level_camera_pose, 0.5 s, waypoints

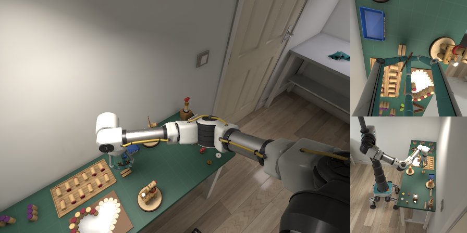R -237 822 395, 2 100 -6, 28 -6 -96, 2, tips 0 -10 201, 6 3 200, -6 3 200. Base. Camera 940, 0 76 65, 100 0 0
R441705349502600494528494404002t500500500i500500500m500500500 B500500500

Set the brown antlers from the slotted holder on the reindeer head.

R455692338494598484467483407000t500507498i498495498m503494498
